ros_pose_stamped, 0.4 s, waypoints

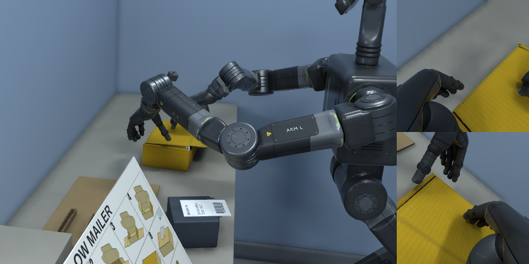R 490 -143 922, 7 0 -100, 100 -3 7, 96, tips 16 -8 123, 21 106 124, 4 106 126, -12 107 122, -28 104 102. L 601 -53 921, -33 -28 -90, -86 48 17, 95, tips 15 9 124, 21 -100 126, 4 -102 125, -13 -102 122, -28 -101 103. Base. Camera 404 1346 1502, 4 -93 -37, -99 -7 8
right_pose: {position: {x: 0.4903, y: -0.1432, z: 0.9220}, orientation: {x: 0.718, y: 0.695, z: 0.025, w: 0.023}}
right_gripper: {position: 0.0960}
right_thumb: {thumb_x: 0.0158, thumb_y: -0.0076, thumb_z: 0.1233}
right_index: {index_x: 0.0210, index_y: 0.1058, index_z: 0.1240}
right_middle: {middle_x: 0.0040, middle_y: 0.1061, middle_z: 0.1256}
right_ring: {ring_x: -0.0122, ring_y: 0.1070, ring_z: 0.1219}
right_little: {little_x: -0.0282, little_y: 0.1044, little_z: 0.1022}
left_pose: {position: {x: 0.6012, y: -0.0534, z: 0.9207}, orientation: {x: 0.511, y: -0.830, z: 0.032, w: 0.221}}
left_gripper: {position: 0.0948}
left_thumb: {thumb_x: 0.0148, thumb_y: 0.0085, thumb_z: 0.1241}
left_index: {index_x: 0.0212, index_y: -0.1003, index_z: 0.1260}
left_middle: {middle_x: 0.0035, middle_y: -0.1022, middle_z: 0.1254}
left_ring: {ring_x: -0.0127, ring_y: -0.1025, ring_z: 0.1218}
left_little: {little_x: -0.0278, little_y: -0.1014, little_z: 0.1035}
base: {forward: 0.0000, left: 0.0000, turn_left: 0.000}

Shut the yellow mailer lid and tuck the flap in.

right_pose: {position: {x: 0.4907, y: -0.1435, z: 0.9208}, orientation: {x: 0.718, y: 0.695, z: 0.025, w: 0.027}}
right_thumb: {thumb_x: 0.0153, thumb_y: -0.0075, thumb_z: 0.1233}
right_index: {index_x: 0.0215, index_y: 0.1062, index_z: 0.1239}
right_middle: {middle_x: 0.0041, middle_y: 0.1060, middle_z: 0.1256}
right_ring: {ring_x: -0.0120, ring_y: 0.1064, ring_z: 0.1220}
right_little: {little_x: -0.0276, little_y: 0.1047, little_z: 0.1022}
left_pose: {position: {x: 0.5963, y: -0.0569, z: 0.9073}, orientation: {x: 0.508, y: -0.832, z: 0.030, w: 0.221}}
left_gripper: {position: 0.0944}
left_thumb: {thumb_x: 0.0149, thumb_y: 0.0080, thumb_z: 0.1242}
left_index: {index_x: 0.0213, index_y: -0.1022, index_z: 0.1258}
left_middle: {middle_x: 0.0036, middle_y: -0.1024, middle_z: 0.1254}
left_ring: {ring_x: -0.0126, ring_y: -0.1024, ring_z: 0.1217}
left_little: {little_x: -0.0277, little_y: -0.1020, little_z: 0.1041}
base: {forward: -0.0002, left: -0.0002, turn_left: 0.000}
